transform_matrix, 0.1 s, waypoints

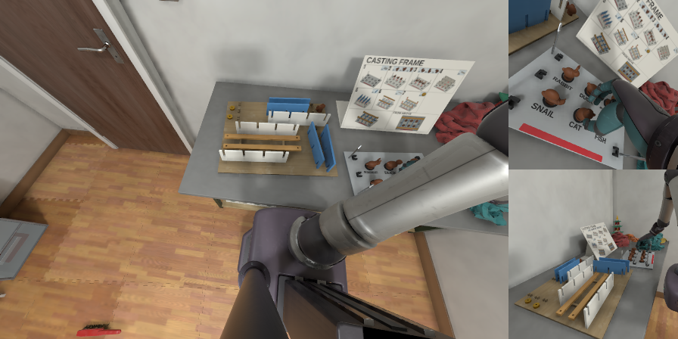R 340 -377 76, 0 0 -100, 99 10 0, 37, tips 15 21 124, 24 73 125, 6 73 125, -10 40 66, -21 40 59. Base. Camera 3 160 671, 44 6 -90, 14 -99 0
matrix: -0.103 0.995 0.002 0.340 0.995 0.103 0.001 -0.377 0.000 0.002 -1.000 0.076; gripper: 0.037; thumb: 0.015 0.021 0.124; index: 0.024 0.073 0.125; middle: 0.006 0.073 0.125; ring: -0.010 0.040 0.066; little: -0.021 0.040 0.059
base: 0.000 0.000 0.000

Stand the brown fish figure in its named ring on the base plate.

matrix: -0.098 0.995 -0.005 0.366 0.995 0.098 0.000 -0.356 0.000 -0.005 -1.000 0.128
